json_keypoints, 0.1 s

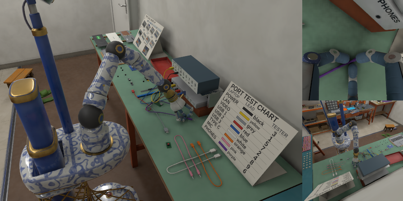R 594 73 806, 47 -25 -85, -4 -96 27, 15, tips 0 -15 132, 13 8 133, -13 8 132. Base. Camera 26 -916 1722, 27 77 -57, 94 -35 -3
{"arm": {"points": [537.6, 103.9, 907.5, 594.2, 90.2, 801.1, 592.8, 56.6, 810.4], "thumb": [0.0, -15.4, 131.9], "index": [13.4, 7.9, 132.8], "middle": [-13.1, 8.1, 132.3]}, "base": [0.0, 0.0, 0.000]}

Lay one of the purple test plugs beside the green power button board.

{"arm": {"points": [537.4, 103.0, 905.5, 594.1, 89.7, 799.1, 592.6, 55.6, 808.5], "thumb": [0.0, -16.1, 132.4], "index": [13.6, 7.9, 132.7], "middle": [-13.7, 7.6, 132.9]}}
